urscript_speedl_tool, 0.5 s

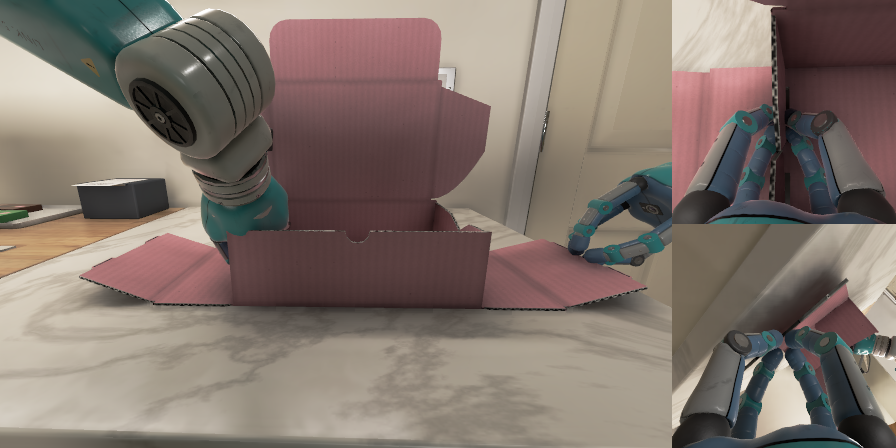R 289 113 307, -77 63 2, -63 -77 3, 8, tips 0 -11 123, 11 0 123, 0 11 123, -11 0 123. L -92 126 334, -4 77 64, 75 -39 52, 1, tips 0 7 123, 9 0 124, 0 -8 123, -8 0 123. Base. Head 6 15. Camera 145, 0 26 97, 100 0 0

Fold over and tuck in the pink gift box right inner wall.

speedl(in_tool([0.000, 0.074, -0.002, -0.35, 0.00, 0.00]), a=5) # right
rq_move(239) # right
set_thumb([0.000, 0.000, 0.000]) # right
set_index([0.000, 0.000, 0.000]) # right
set_middle([0.000, 0.000, 0.000]) # right
set_ring([0.000, 0.000, 0.000]) # right
speedl(in_tool([0.000, 0.000, 0.000, 0.00, 0.00, 0.00]), a=5) # left
rq_move(255) # left
set_thumb([0.000, 0.000, 0.000]) # left
set_index([0.000, 0.000, 0.000]) # left
set_middle([0.000, 0.000, 0.000]) # left
set_ring([0.000, 0.000, 0.000]) # left
set_base([0.000, 0.000, 0.000])
set_head([0.00, 0.00])
